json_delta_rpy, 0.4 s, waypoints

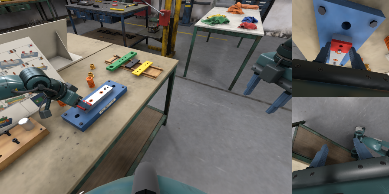R 388 -331 213, -1 0 -100, -96 -27 1, 68. L 511 276 67, 39 -22 -89, 51 86 1, 49. Base. Head 0 43. Camera 112 0 481, 73 0 -68, 0 -100 0

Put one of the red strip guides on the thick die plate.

{"right": {"position": {"x": 0.1, "y": 0.4, "z": 0.2}}, "left": {"position": {"x": 0.1, "y": 0.0, "z": -2.0}, "rotation": {"roll": 0.0, "pitch": 0.5, "yaw": 0.0}, "grip": 0.61}, "base": {"forward": 0.2, "left": 0.0, "turn_left": 0.0}}
